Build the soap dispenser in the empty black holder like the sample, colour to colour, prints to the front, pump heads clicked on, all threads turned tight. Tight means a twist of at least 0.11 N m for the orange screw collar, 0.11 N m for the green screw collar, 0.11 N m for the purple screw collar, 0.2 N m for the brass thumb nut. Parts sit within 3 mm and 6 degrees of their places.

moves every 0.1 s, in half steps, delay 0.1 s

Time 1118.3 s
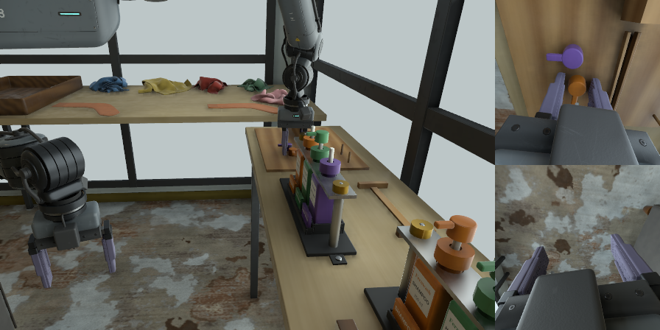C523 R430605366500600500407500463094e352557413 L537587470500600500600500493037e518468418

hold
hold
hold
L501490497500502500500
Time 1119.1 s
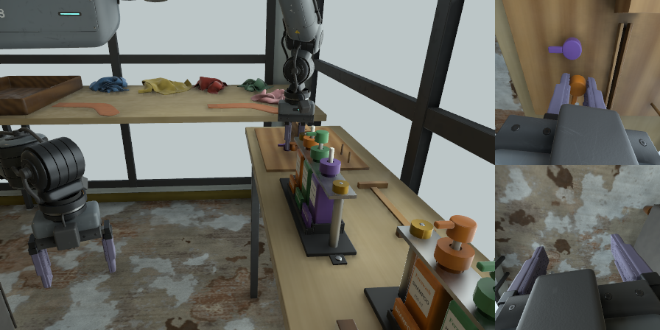C523 R430605366500600500407500463094e352557413 L537580468500600500599500486024e515463415

L504418413500560500500e423440440
L503418411500562500500
L503418411501564502500
L504424409501566502500
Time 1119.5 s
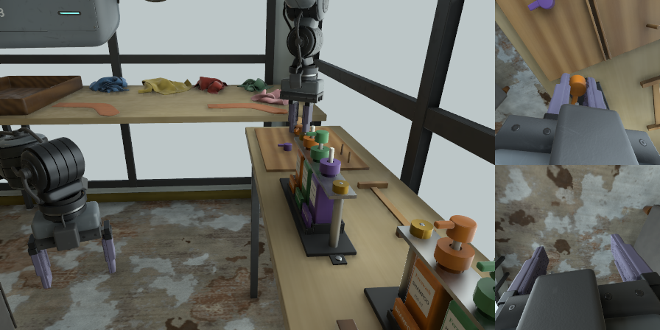C523 R430605366500600500407500463094e352556413 L538562450501600500583499445024e498450403

L503434403500570500500
L503444398498574501500
L503454398499572503500e442480482
L504466413500562500500e456486488
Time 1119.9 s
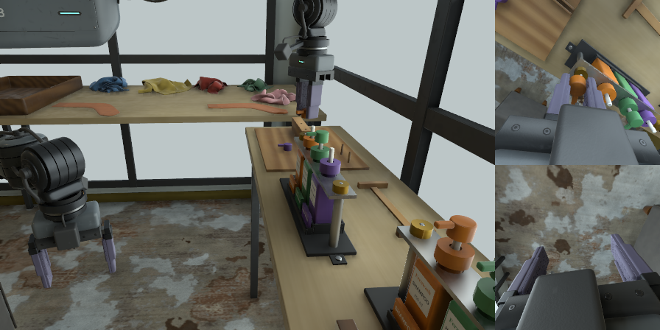C523 R430605366500600500407500463094e352556413 L538547428500600500542500409024e481443395

L502480436500546500500
L500492464500526500500
L500498487500510500500
hold
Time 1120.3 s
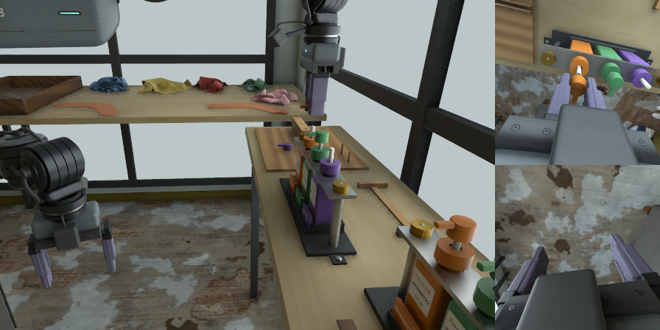C523 R430605366500600500407500463094e352556413 L538541413500600501507501400024e473442393

hold
hold
L501514502
L501526502
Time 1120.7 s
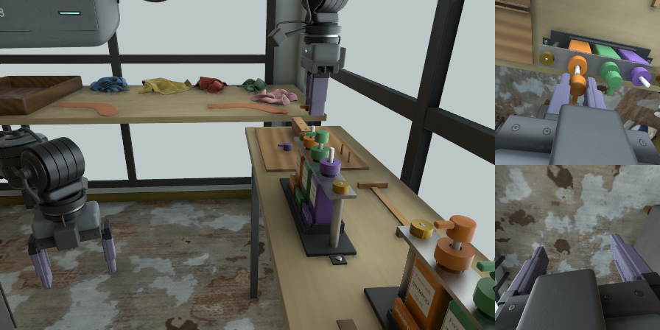C523 R430605366500600500407500463094e352556413 L538542413500600500507500400024e473442393

L501528502
L500522500
L500516500
L500512500
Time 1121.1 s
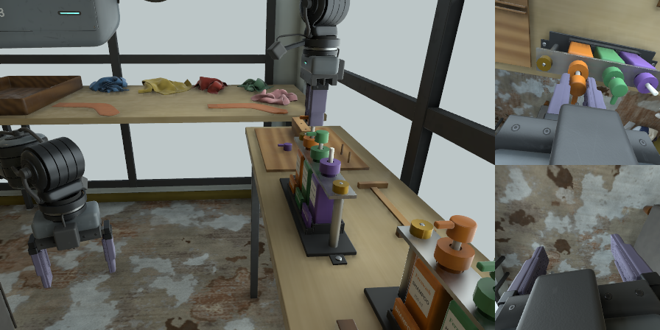C523 R430605366500600500407500463094e352556413 L538547413500600501507501400024e475445392

L498512501
L498512501
hold
hold
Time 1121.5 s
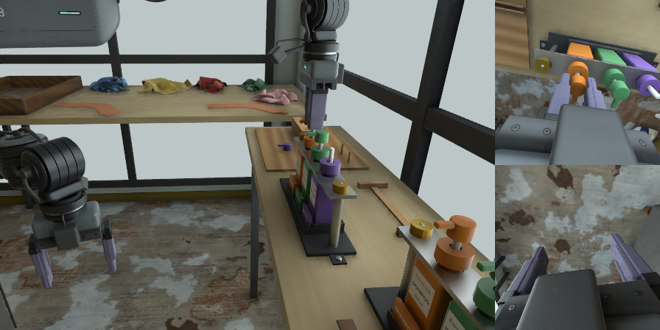C523 R430605366500600500407500463094e352556413 L538549413500600500507500400024e475447392

L497512499
L496518500
L496522500
L496524500
L496522500
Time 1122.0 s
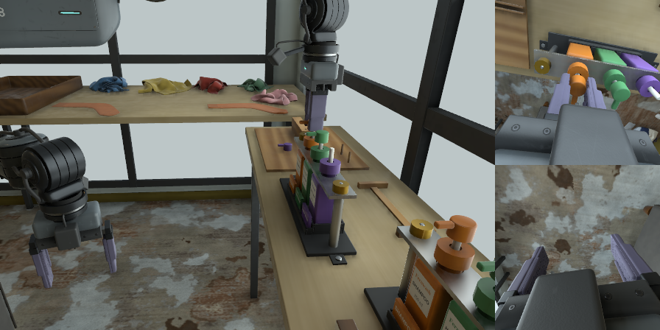C523 R430605366500600500407500463094e352556413 L538550413500600501507501400024e475447391

hold
hold
L496512502
L498506501
L500498500
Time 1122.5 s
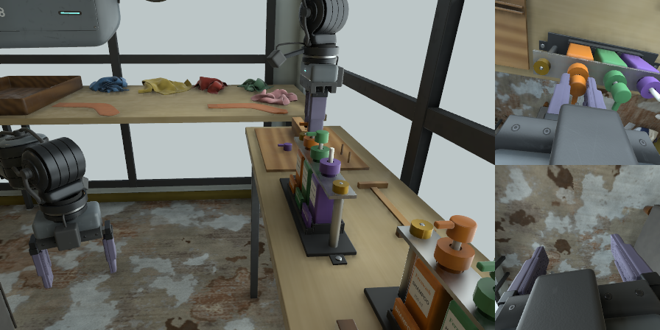C523 R430605366500600500407500463094e352556413 L538550413500600500507500400024e475448391

L502494499
L502494499
hold
hold
L502494499499500498513
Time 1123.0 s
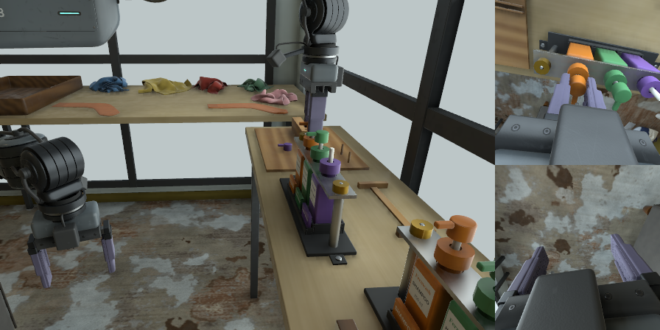C523 R430605366500600500407500463094e352556413 L538550413500600501507501400024e476448391

hold
hold
hold
hold
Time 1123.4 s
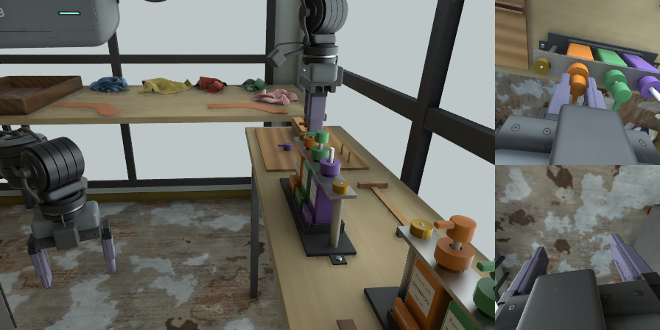C523 R430605366500600500407500463094e352556413 L538550413501600500507500400024e475448391

hold
hold
hold
L501488502
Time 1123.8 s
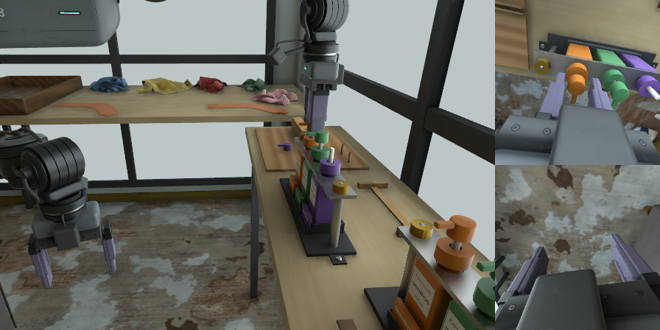C523 R430605366500600500407500463094e352556413 L539549413501600500507500400037e475447391

L501466502e498474510
L500454509
L498450528
L496470555
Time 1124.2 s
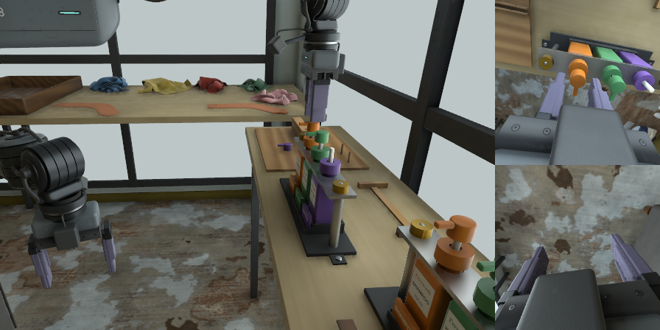C523 R430605366500600500407500463094e352556413 L539543414501600500507500400037e474443393

L495502588
L493534606e558518518
L492556609501500502500e573534521
L493568606e580546525
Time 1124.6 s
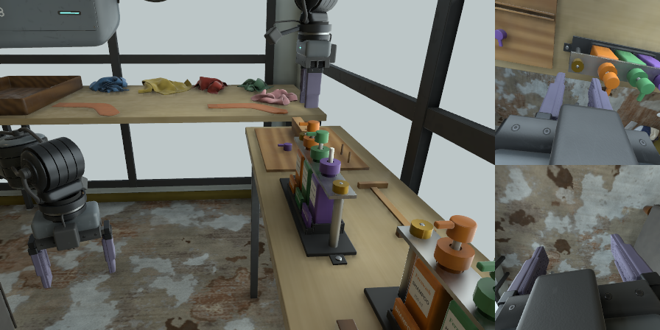C523 R430605366500600500407500463094e352556413 L538542432501600500507500400037e481442395

L493570606e582552530
L494570608e588554541
L494570608
L494568604
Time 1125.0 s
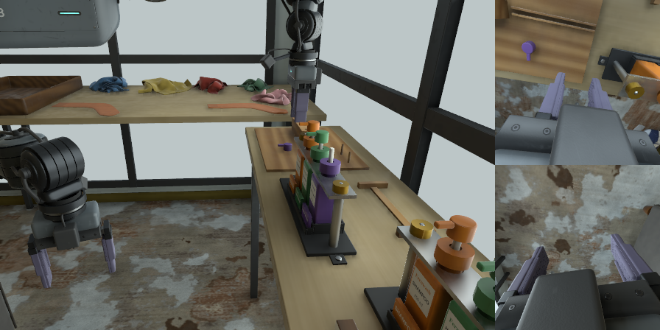C523 R430604366500600500407500463094e352556413 L536558456500600500507500400037e500453402

L493568602
L493560584
L496548555
L500532527
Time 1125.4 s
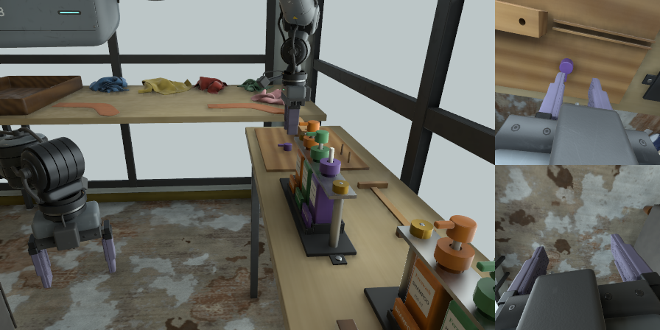C523 R430605366500600500407500463094e352556413 L535573478500600500507500400037e517467416

L500514509
hold
hold
L499518498
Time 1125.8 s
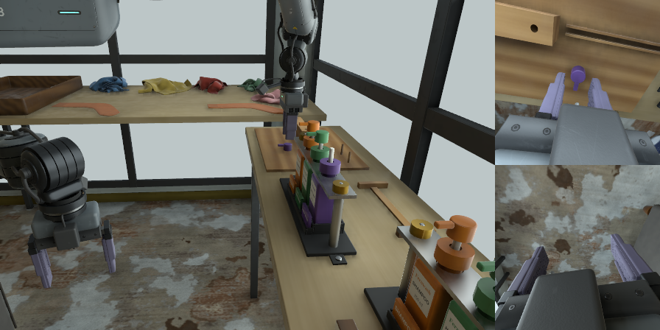C523 R430605366500600500407500463094e352556413 L535577481500600500507500400037e519471420

L498538496e507516510
L496544497
L497540499
L500524500
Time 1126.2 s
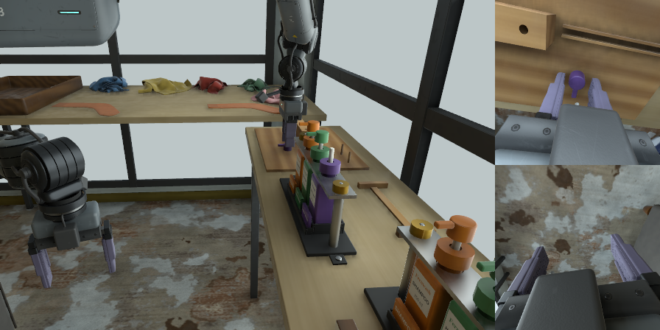C523 R430605366500600500407500463094e352556413 L535584481500600500507500400037e520474421

hold
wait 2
L500500500500500500476
hold
hold
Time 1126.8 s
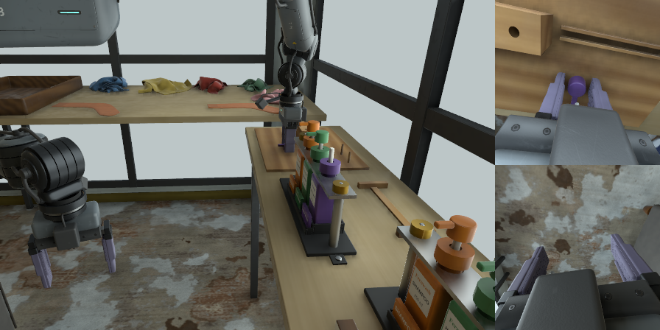C523 R430605366500600500407500463094e352556413 L535587481500600500507500400037e521476421

hold
hold
hold
L499496498
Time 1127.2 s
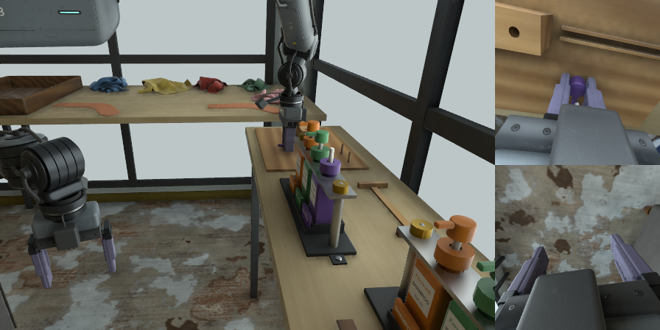C523 R430605366500600500407500463094e352556413 L535587481500600500507500400024e521476421

L500480496
L501460488
L503444461
L505432430
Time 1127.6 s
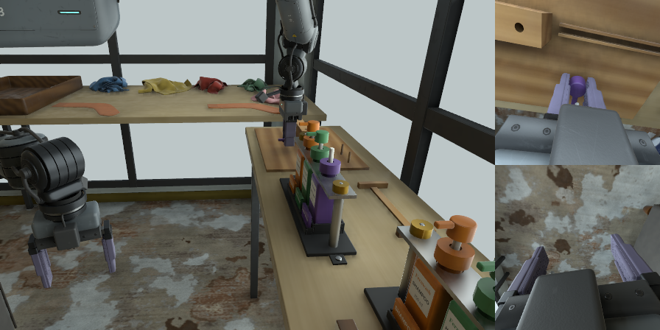C523 R430605366500600500407500463094e352556413 L535580479500600500507500400024e519473419

L505430408
L506430401e427432438
L506430401e422432447
L507430403e422440456
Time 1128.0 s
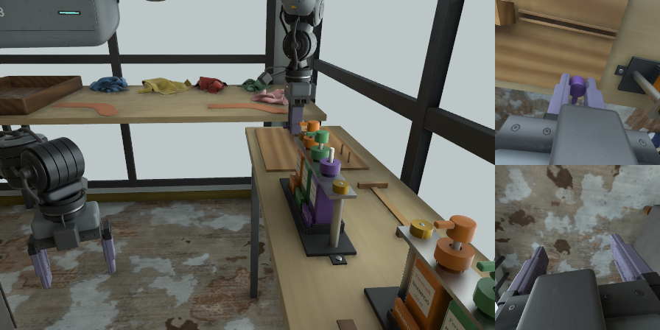C523 R430605366500600500407500463094e352556413 L536565458500600500507500400024e505459406

L507430403e421442463
L508430400
L507430398
L507434398
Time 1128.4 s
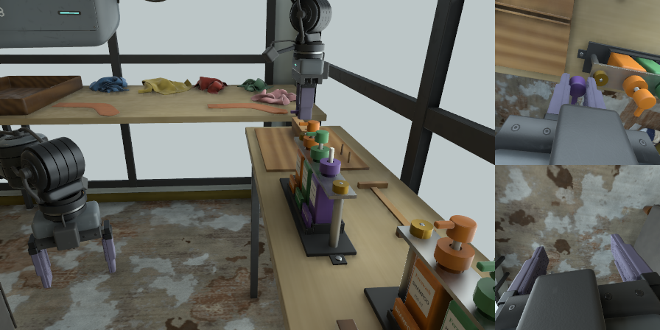C523 R430605366500600500407500463094e352556413 L537549436500600501507501400024e487446397

L507452394
L508472386e456480493
L507488380e470490495
L509498379e481502494
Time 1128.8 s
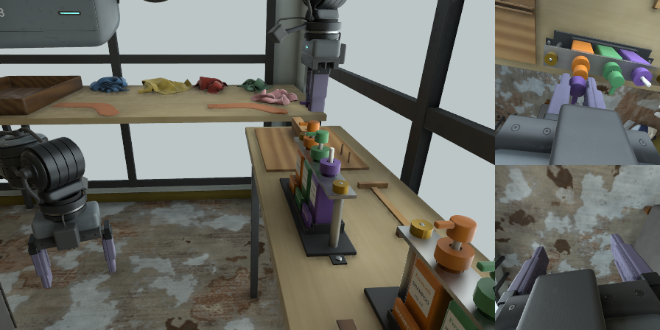C523 R430605366500600500407500463094e352556413 L539539411500600501507501400024e474439394

L508504382e492508493
L508506391e500510496
L507508416e505510497
L504510445e508510498
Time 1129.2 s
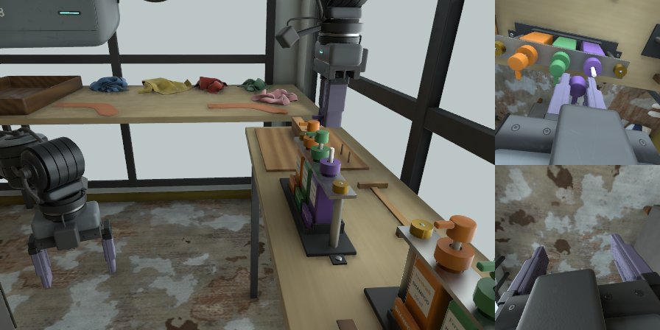C523 R430605366500600500407500463094e352556413 L540540386500600501507501400024e472440393

L501506475
L501502493
hold
hold
L501514502
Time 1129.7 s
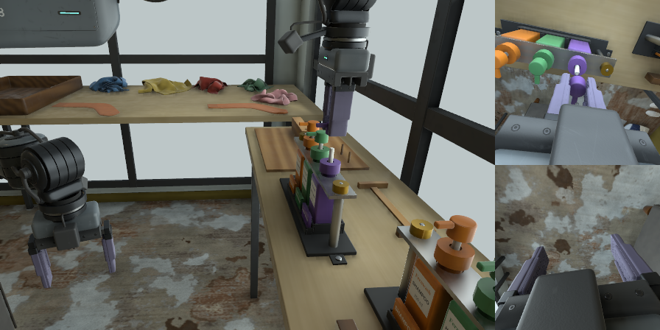C523 R430605366500600500407500463094e352556413 L540541381500600500507500400024e473442393

L502528504
L502528504
L503522501
L502516499
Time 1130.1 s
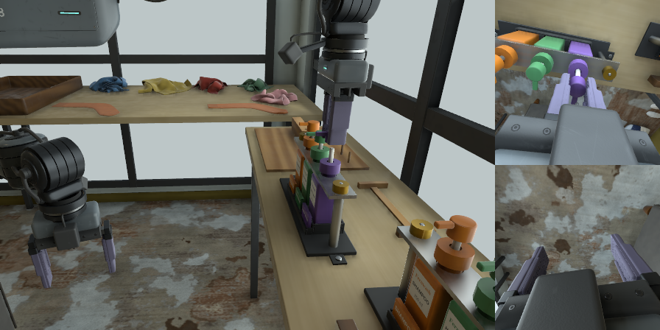C523 R430605366500600500407500463094e352556413 L541546382500600501507501400024e474444392

L500514500
L498512501
L498510501
L498510501
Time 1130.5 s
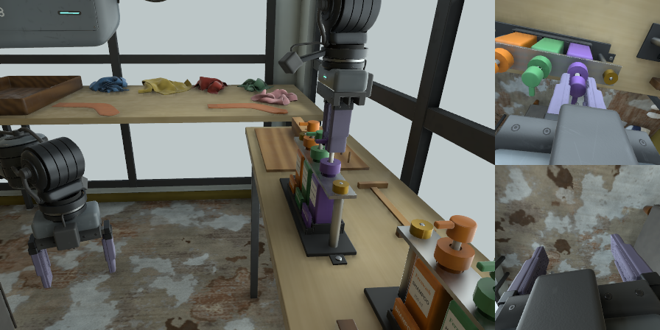C523 R430605366500600500407500463094e352556413 L541548381500600500507500400024e474446391

hold
hold
L496512502
L496518502
L496522502
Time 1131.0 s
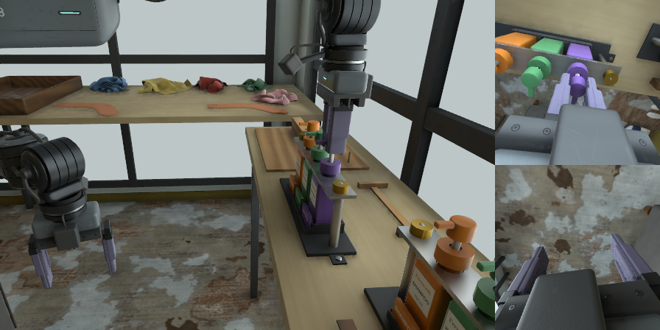C523 R430605366500600500407500463094e352556413 L541549381500600500507500400024e474447391

L495524503
hold
L495516503500500500500
hold
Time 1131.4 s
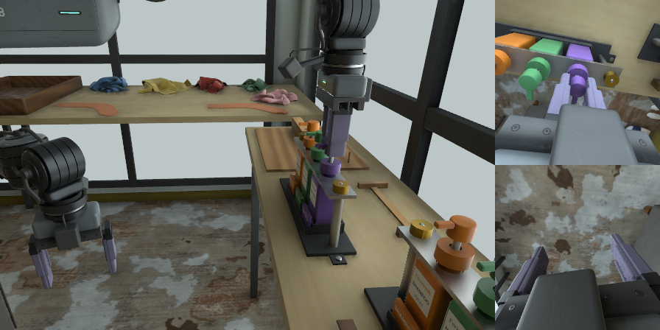C523 R430605366500600500407500463094e352556413 L541550381500600500507500400024e474448391

hold
L496512502
L498506501
L500500500
L500494500
L502494499
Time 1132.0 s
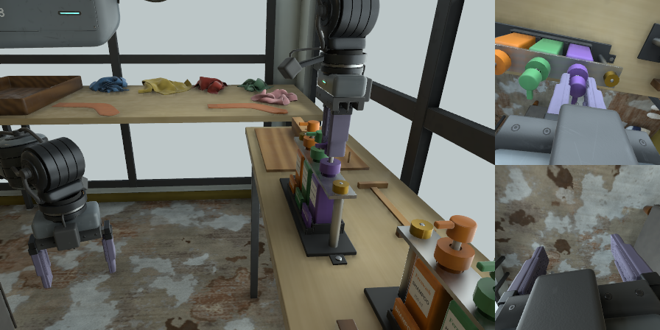C523 R430605366500600500407500463094e352556413 L541550381500600500507500400024e474448391

L502494499
hold
hold
L502494499500500500526
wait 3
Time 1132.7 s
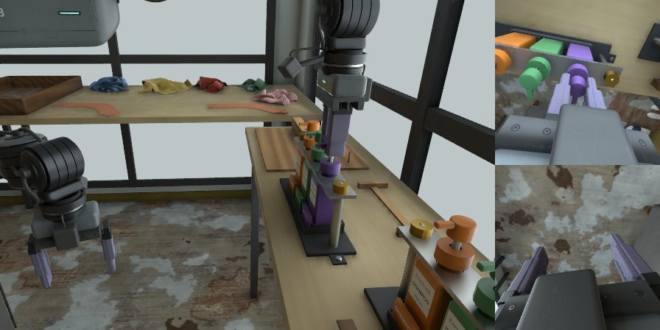C523 R430605366500600500407500463094e352556413 L541550381500600500507500400024e474448391

hold
hold
L498490501
L500468500
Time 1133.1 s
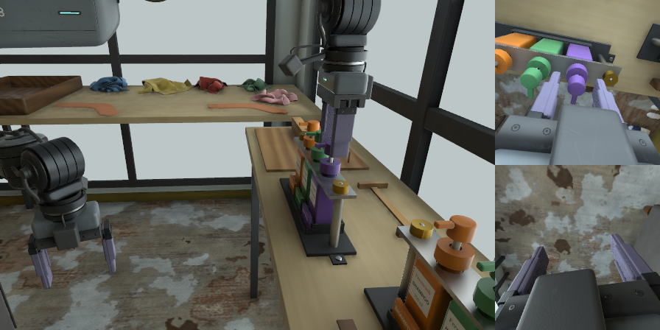C523 R430605366500600500407500463094e352556413 L541549381500600500507500400050e474447391

L488448504e479462508
L467436510e457452508
L439434517e431450505
L413442523
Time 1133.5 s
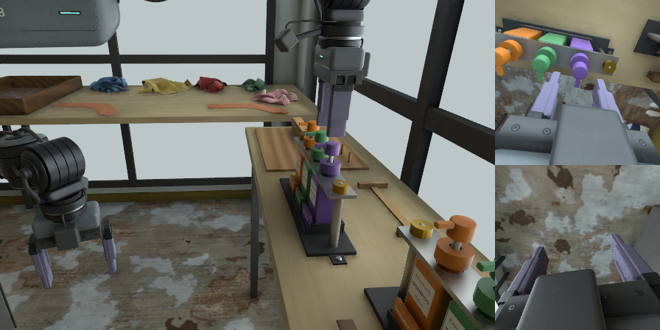C523 R430605366500600500407500463094e352556413 L538539382501600500507500400050e469440393

L413454523
L434468520
L462482513
L485494505
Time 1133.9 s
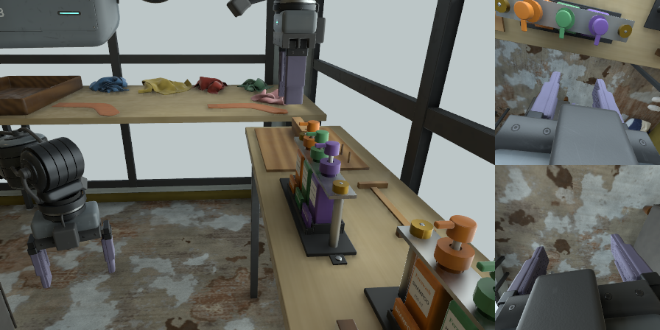C523 R430605366500600500407500463094e352556413 L521528387501600500507500400050e451432394

hold
hold
hold
hold
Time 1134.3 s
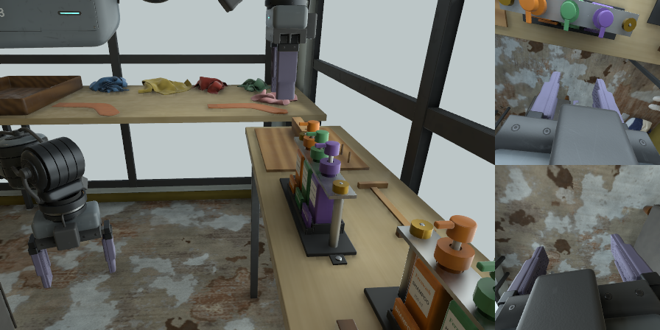C523 R430605366500600500407500463094e352556413 L519527388500600500507500400050e449432394

hold
hold
hold
hold
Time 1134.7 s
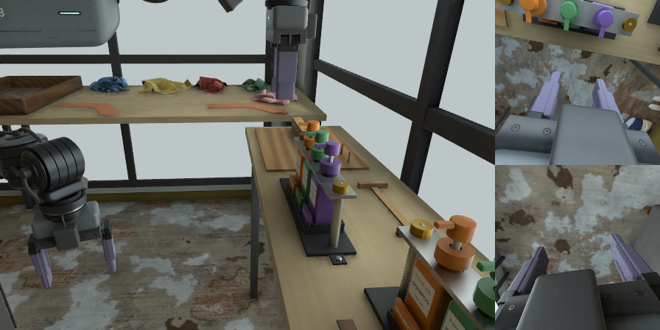C523 R430605366500600500407500463094e352556413 L519527388500600500507500400050e449432394

hold
hold
hold
hold
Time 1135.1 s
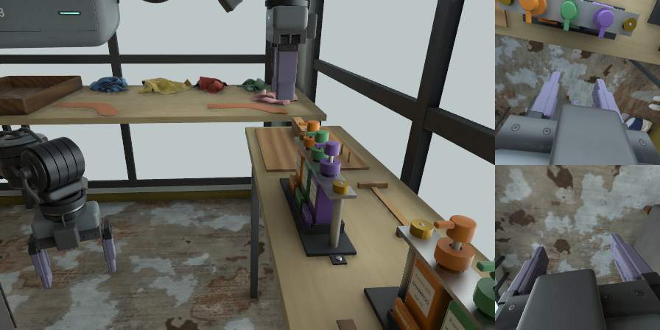C523 R430605366500600500407500463094e352556413 L519527388500600500507500400050e449432394

done
